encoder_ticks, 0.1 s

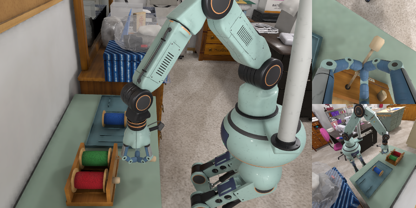R joints -36 33 102 -9 37 -56, 377 298 55, -1 0 -100, -15 99 0, 3, tips 0 -12 132, 7 4 133, -6 4 132. Torso joints 222. Camera 259 894 659, 9 -85 -52, -99 -13 5
1638,2427,3212,1947,2473,1413,3,0,-12,132,7,4,133,-6,4,132,222

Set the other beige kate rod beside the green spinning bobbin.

1646,2440,3183,1951,2488,1401,0,0,-10,131,3,2,130,-3,2,130,222
